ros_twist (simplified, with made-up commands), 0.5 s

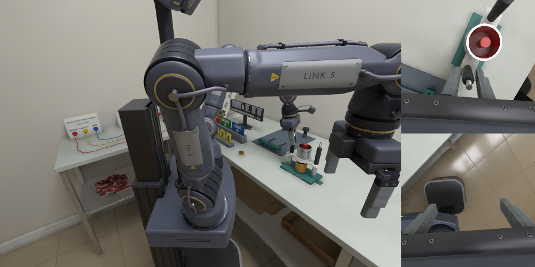R 364 -316 314, 0 0 -100, 0 -100 0, 110. L 470 185 144, 19 -14 -97, -59 -81 0, 26. Base. Camera 110 -622 588, -8 90 -43, 100 6 -6

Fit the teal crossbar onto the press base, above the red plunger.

right_twist: {linear: {x: 0.000, y: 0.000, z: 0.000}, angular: {x: 0.00, y: 0.00, z: 0.00}}
right_gripper: {position: 0.110}
left_twist: {linear: {x: -0.003, y: 0.006, z: 0.148}, angular: {x: 0.00, y: 0.00, z: 0.00}}
left_gripper: {position: 0.026}
cmd_vel: {linear: {x: 0.000, y: 0.000}, angular: {z: 0.000}}
